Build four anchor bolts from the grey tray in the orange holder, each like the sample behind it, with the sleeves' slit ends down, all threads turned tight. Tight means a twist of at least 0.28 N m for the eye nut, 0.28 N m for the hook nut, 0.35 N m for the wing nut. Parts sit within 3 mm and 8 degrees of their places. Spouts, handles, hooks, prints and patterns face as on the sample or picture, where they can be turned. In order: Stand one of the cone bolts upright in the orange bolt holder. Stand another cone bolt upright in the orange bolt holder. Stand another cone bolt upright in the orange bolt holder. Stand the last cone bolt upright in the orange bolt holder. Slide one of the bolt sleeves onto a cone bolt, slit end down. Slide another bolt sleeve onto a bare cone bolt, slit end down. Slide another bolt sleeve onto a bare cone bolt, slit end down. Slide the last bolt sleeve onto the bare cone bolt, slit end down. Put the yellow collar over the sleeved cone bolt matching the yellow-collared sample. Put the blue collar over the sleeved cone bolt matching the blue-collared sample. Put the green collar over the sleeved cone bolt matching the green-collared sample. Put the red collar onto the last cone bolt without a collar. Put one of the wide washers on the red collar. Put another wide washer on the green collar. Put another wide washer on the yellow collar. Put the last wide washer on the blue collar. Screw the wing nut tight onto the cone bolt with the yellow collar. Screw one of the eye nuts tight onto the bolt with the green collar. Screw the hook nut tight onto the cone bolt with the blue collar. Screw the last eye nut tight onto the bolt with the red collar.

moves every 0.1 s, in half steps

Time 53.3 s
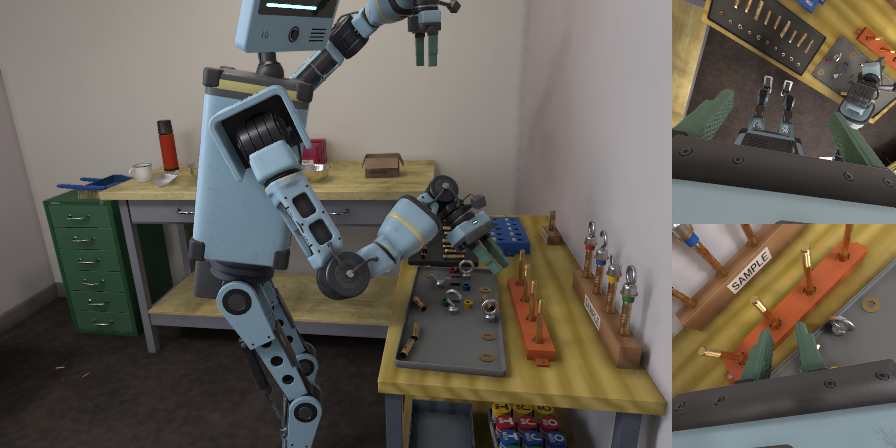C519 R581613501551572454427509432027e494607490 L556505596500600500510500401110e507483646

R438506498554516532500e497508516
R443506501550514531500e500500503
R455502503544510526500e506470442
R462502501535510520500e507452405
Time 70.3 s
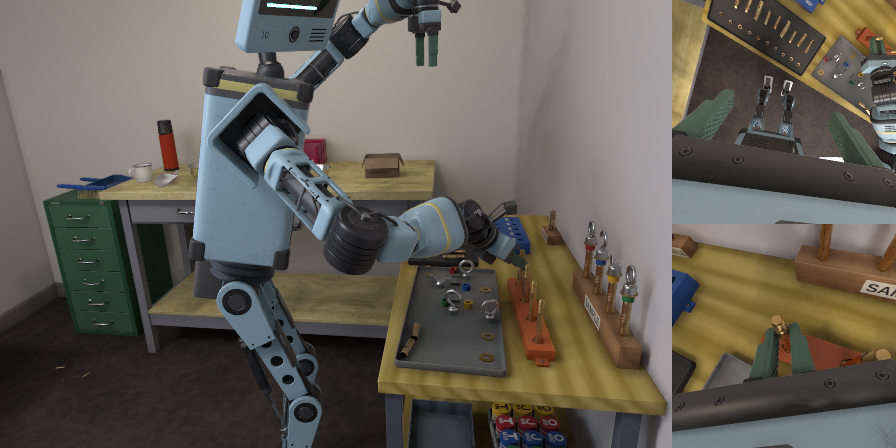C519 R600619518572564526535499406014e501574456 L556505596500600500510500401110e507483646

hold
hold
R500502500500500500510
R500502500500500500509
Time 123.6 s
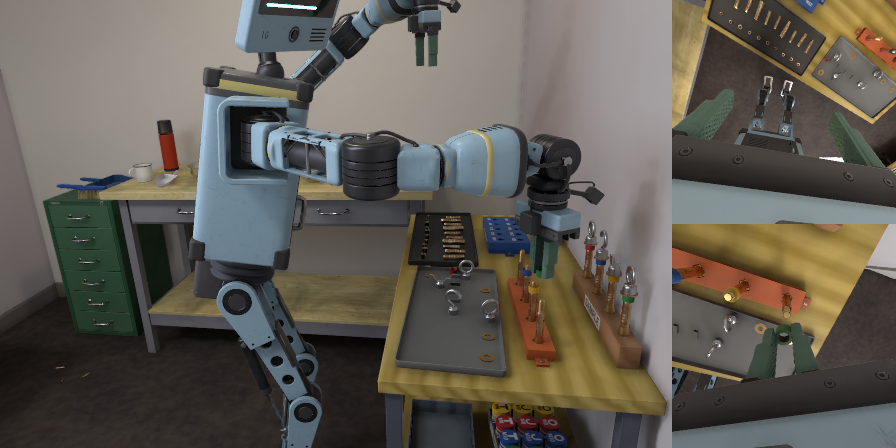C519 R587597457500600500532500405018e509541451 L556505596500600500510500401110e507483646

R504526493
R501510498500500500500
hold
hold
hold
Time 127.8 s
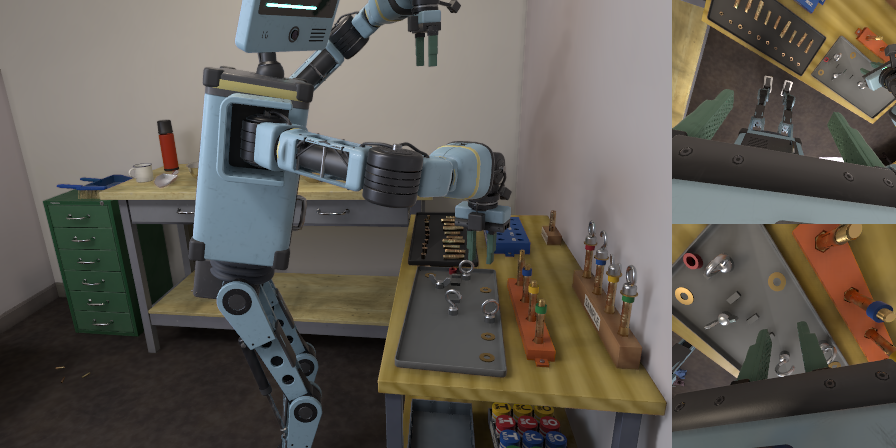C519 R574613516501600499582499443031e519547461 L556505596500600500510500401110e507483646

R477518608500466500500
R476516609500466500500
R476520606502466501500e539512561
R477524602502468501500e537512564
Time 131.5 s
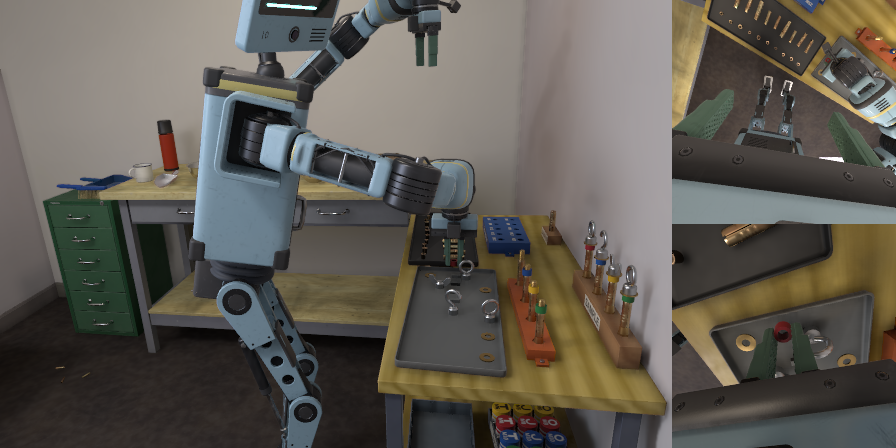C519 R568626547501600500596499472018e530556481 L556505596500600500510500401110e507483646

R535432467502530501500
R539452462500536503500
R544462459499540502500
R546462460500540500500
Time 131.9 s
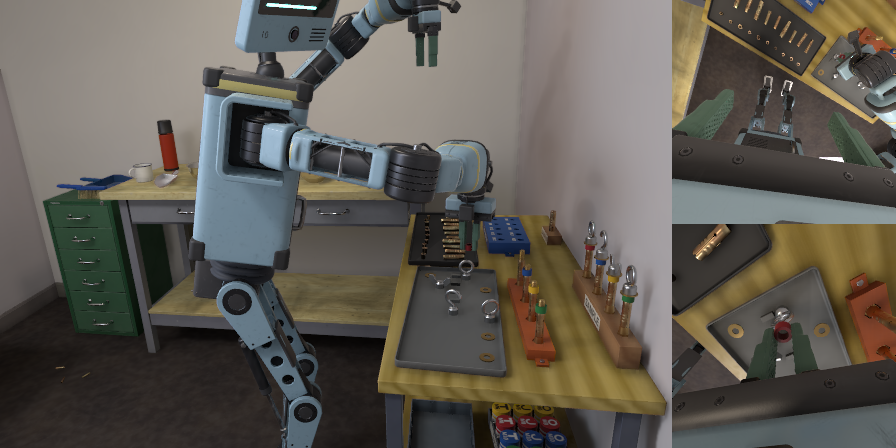C519 R576614539500600500586500448018e530551478 L556505596500600500510500401110e507483646

R544462459500540500500
R544462459498538499500
R544464459498538499500
R544464459500538500500
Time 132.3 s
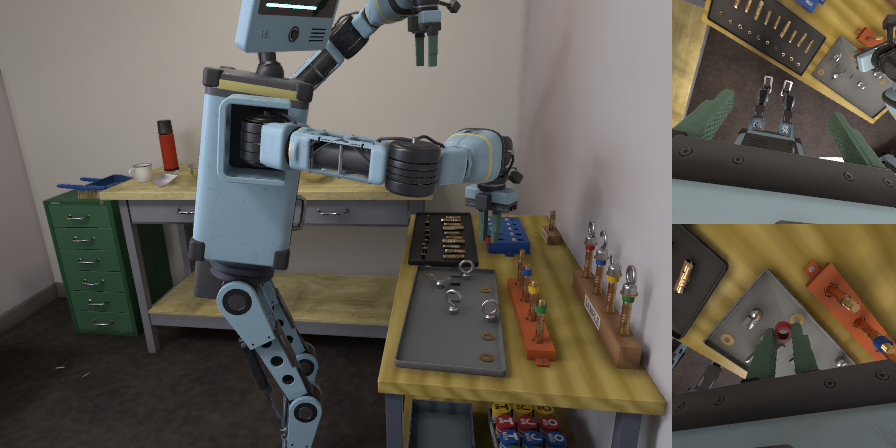C519 R585606530500600500567500426018e530547477 L556505596500600500510500401110e507483646

R544462459500540500500e505476504
R544462459500540500500
R544464462498538499500
R542470462498536499500
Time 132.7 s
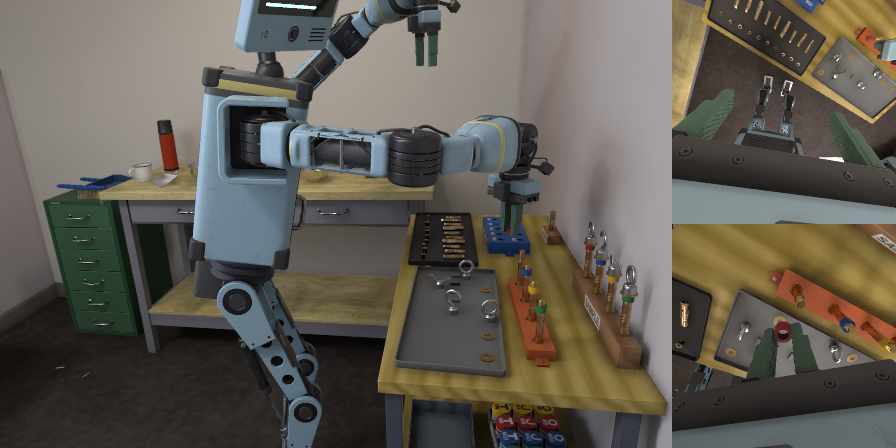C519 R595598522500600500543500410018e531543479 L556505596500600500510500401110e507483646

R530494475500524500500
R513522488500512500500
R504524495
R501508498
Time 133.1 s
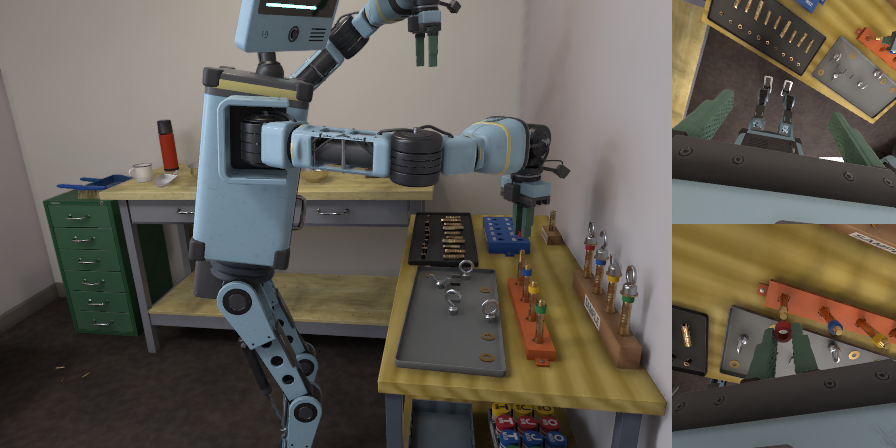C519 R599600518500600500532500405018e532544480 L556505596500600500510500401110e507483646

hold
hold
R500514500
R500530500
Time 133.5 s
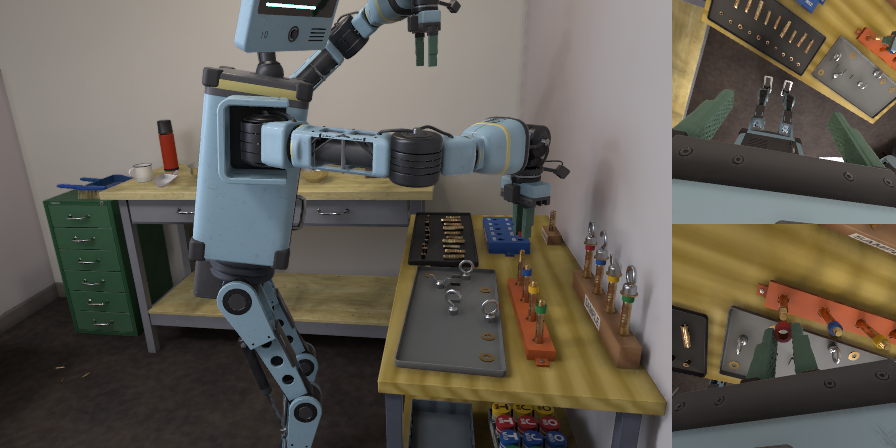C519 R599600518500600500532500405018e532544480 L556505596500600500510500401110e507483646

R500540500
R500538500
R499530502
R499520502
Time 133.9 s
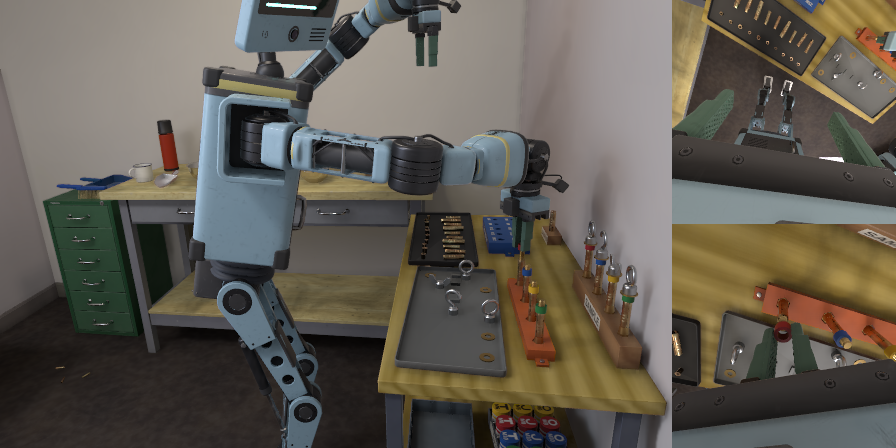C519 R599608518500600500532500405018e532548481 L556505596500600500510500401110e507483646

R500510500
hold
hold
hold
R500508500
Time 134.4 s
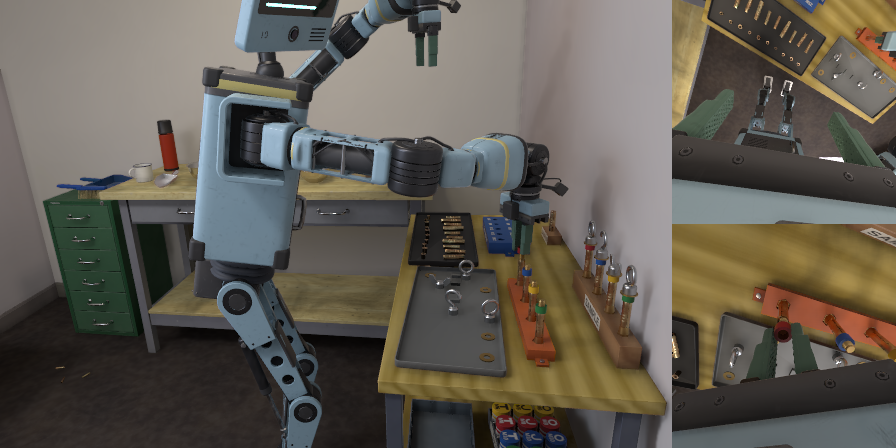C519 R599610518500600500532500405018e532548481 L556505596500600500510500401110e507483646

R500518500
R500524500
R500522500
R500512500
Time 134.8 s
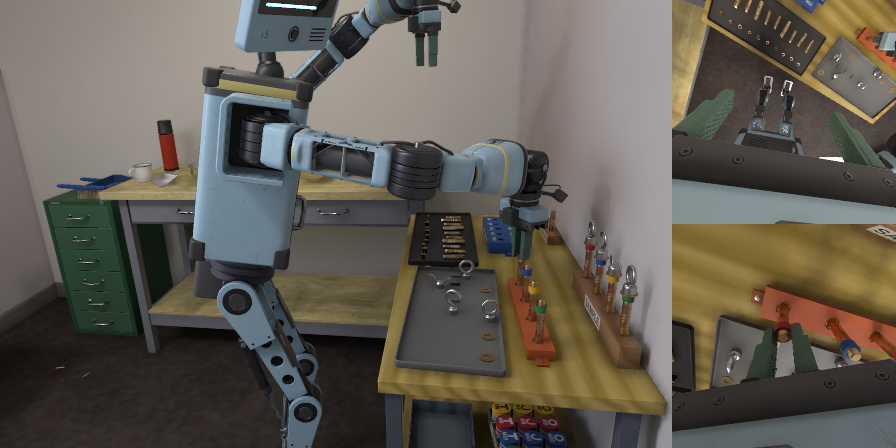C519 R599614518500600500532500405018e532551482 L556505596500600500510500401110e507483646

R500504500
hold
hold
R500502500500500500522
hold
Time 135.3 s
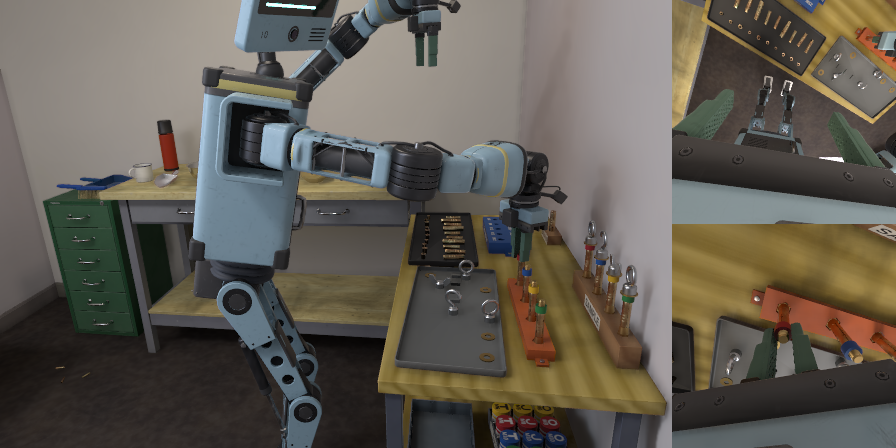C519 R599614518500600500532500405024e532551482 L556505596500600500510500401110e507483646

hold
hold
R500496500
R500478500e503482497
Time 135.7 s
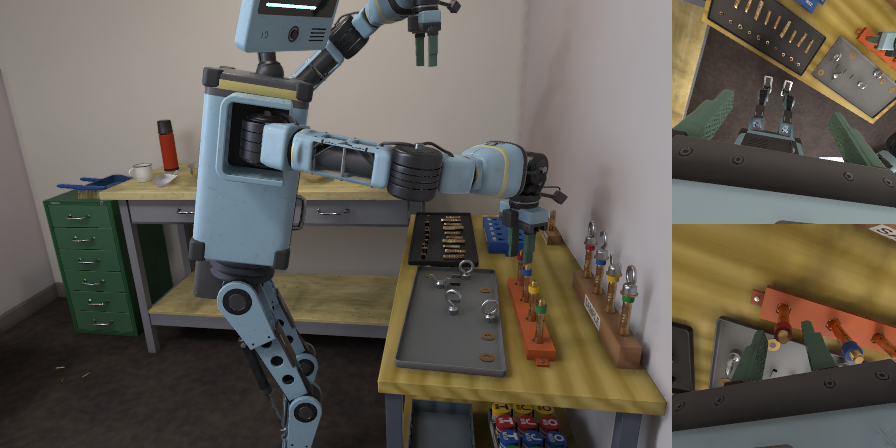C519 R599614518500600500532500405040e531551482 L556505596500600500510500401110e507483646

R497462500500504500500
R485462502500514500500
R471476506500526500500
R462500507500534500500
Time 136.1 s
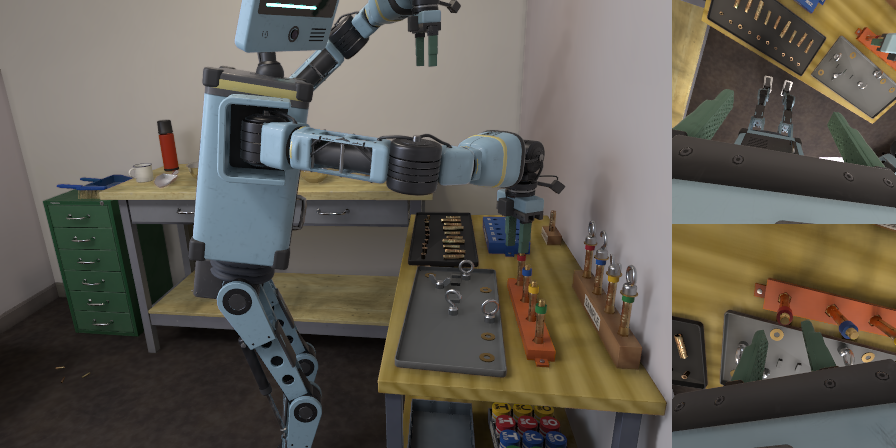C519 R596608519500600500522499402040e530547478 L556505596500600500510500401110e507483646

R458524508500538500500
R457538510502540501500
R457538510502540501500
R458542508500538500500
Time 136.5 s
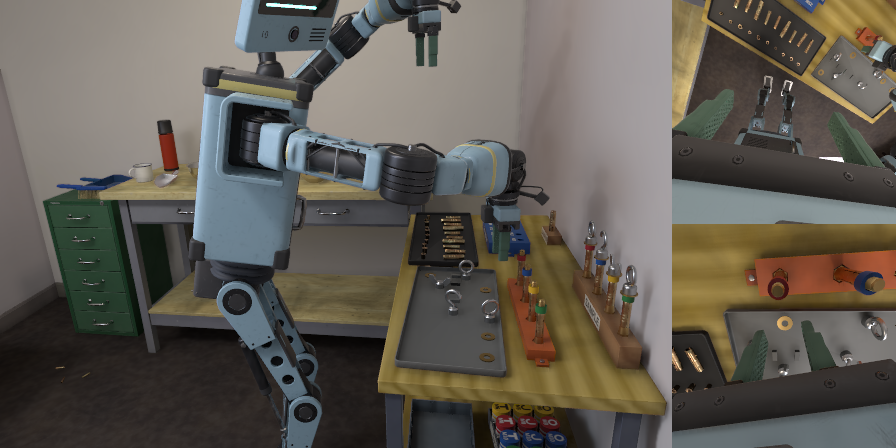C519 R587614521500600500493500400040e527551473 L556505596500600500510500401110e507483646

R461548508500536500500
R473548506500524500500e492516493
R487544502500510500500
R496526502500504500500
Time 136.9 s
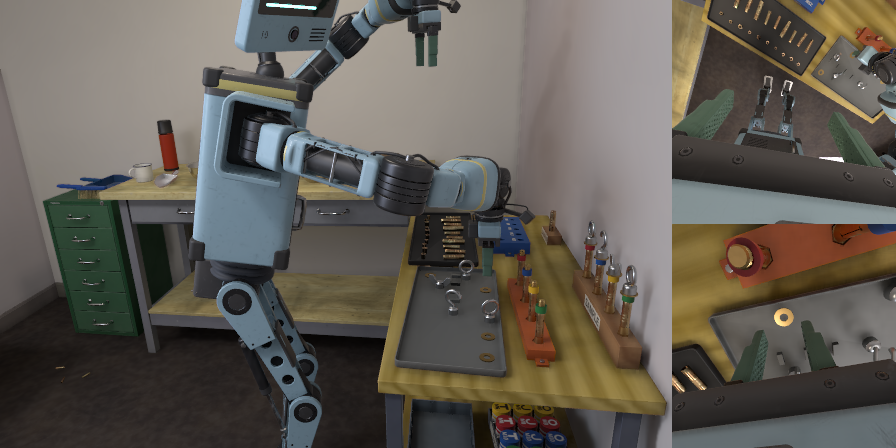C519 R581624522501600500475500403040e525554471 L556505596500600500510500401110e507483646

R499510502
hold
hold
R500512500
